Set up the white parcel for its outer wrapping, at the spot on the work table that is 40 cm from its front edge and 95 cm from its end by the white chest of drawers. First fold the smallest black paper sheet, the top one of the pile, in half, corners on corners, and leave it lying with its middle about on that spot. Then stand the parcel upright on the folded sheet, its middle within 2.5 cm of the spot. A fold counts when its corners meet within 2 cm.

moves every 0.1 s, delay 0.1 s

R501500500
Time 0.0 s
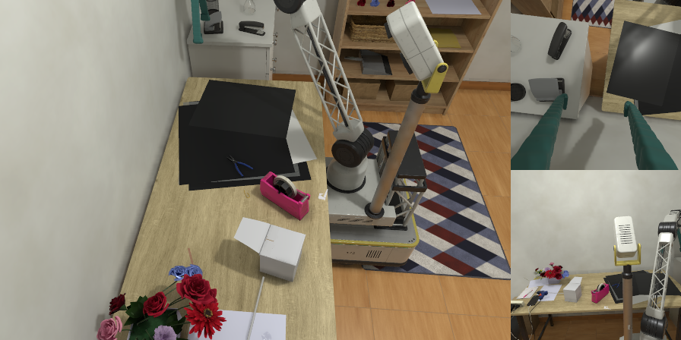C550 R431745677500600500493500400190e535662601

R501498499
R501493499e494496502
R501486499e495488502
R501479500e494483502
R501474500e493483503
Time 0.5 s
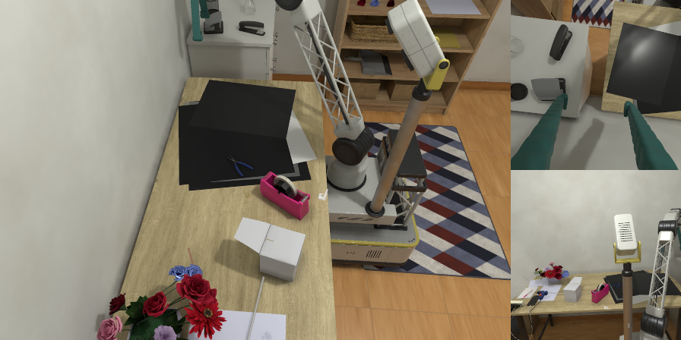C550 R431739676500600500493500400190e535657601

R501474500e494482503
R501476500e494482502
R501479500e494482502
R501478500e494482502
R501479499e494482502
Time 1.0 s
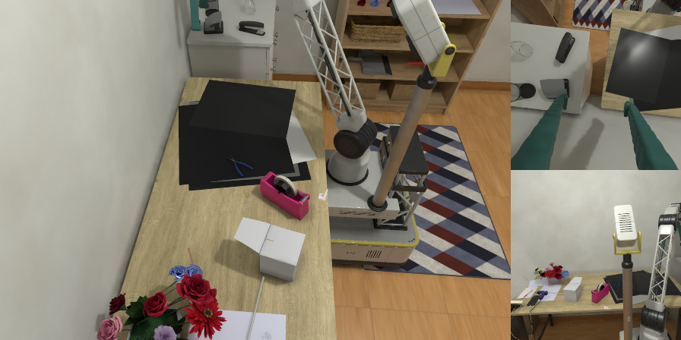C550 R431727677500600500493500400190e535648601

R501479499e494482502
R501478500e494482502
R501478500e494482502
R501480500e494482502
R501485499e495481501
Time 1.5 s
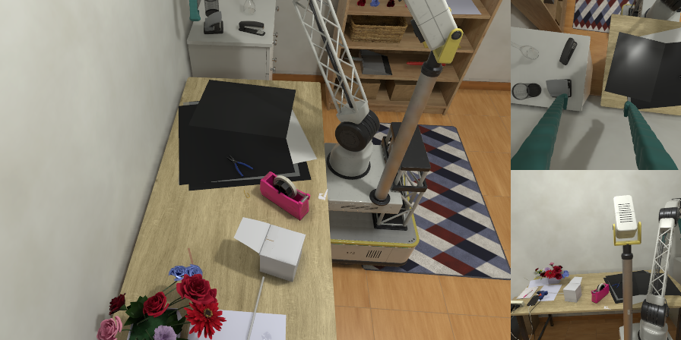C550 R431715677500600500493500400190e535636601

R501491500e495487501
Re495497502
hold
R502499499
hold
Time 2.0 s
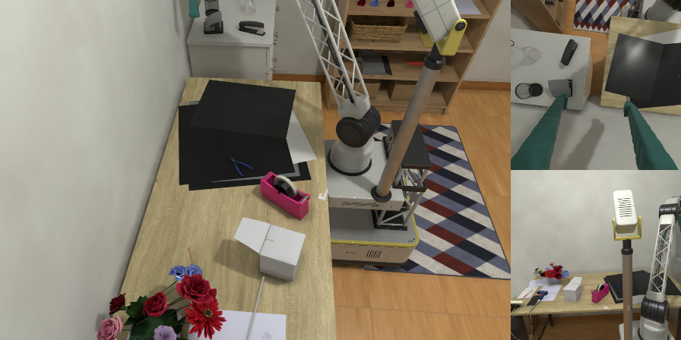C550 R431712677500600500493500400190e535629601

hold
R503505498500504500495
R504512496500509500486
R506518493500513500500
R508523491500517500477
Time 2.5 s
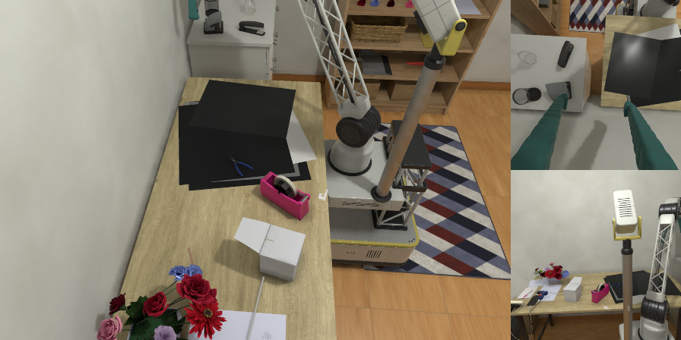C550 R432717675500600500482500402187e537628599

R509526491500519501500
R509526491500519501478
R509525491500519500500
R508525491500519500486
R508526491500519500500
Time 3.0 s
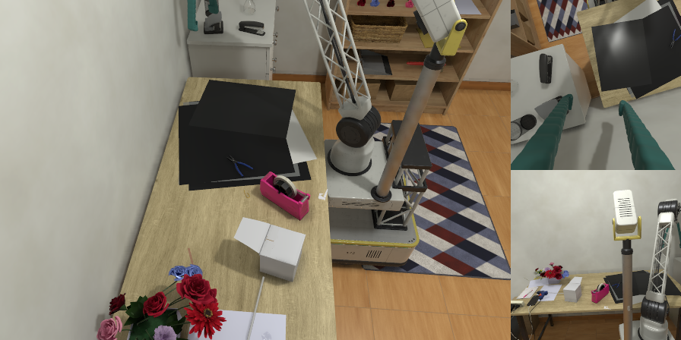C550 R436729671500600500452500412156e542624595

R509525491501519500486
R509526491501519501500
R509526491500519501487
R509525491500519500500
R507526491500519500487
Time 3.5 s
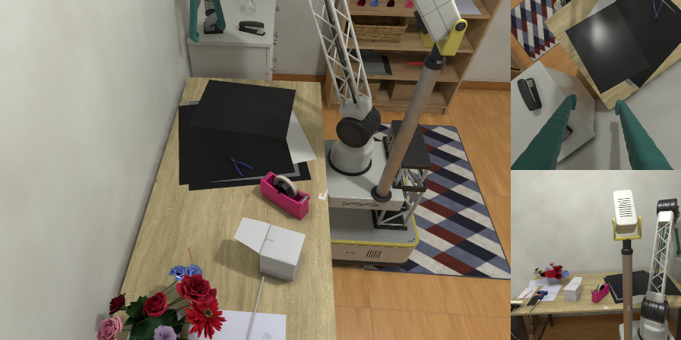C550 R440743666500600500424500435131e546622591

R508525490500519500500
R509525491500518501486
R508526491500518501500
R508526491500519500486
R508526490500519500500
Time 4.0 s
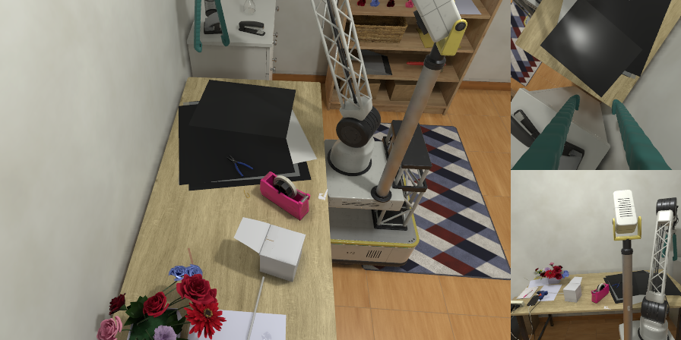C550 R444757661500600501406500465110e548620589

R509526490500519500486
R509525491500519500500
R508527491499519500485
R509529490500519500500
R511531489500518501492
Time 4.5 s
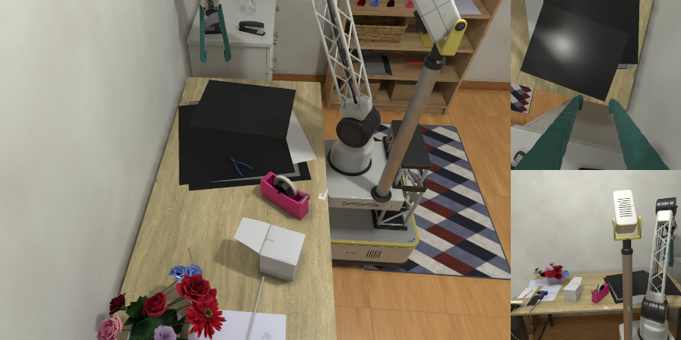C550 R448771656501600500400501500084e549620588

R512535487500514501500
R514539486500510500500
R513539484500505500500
R513536485
R511528488
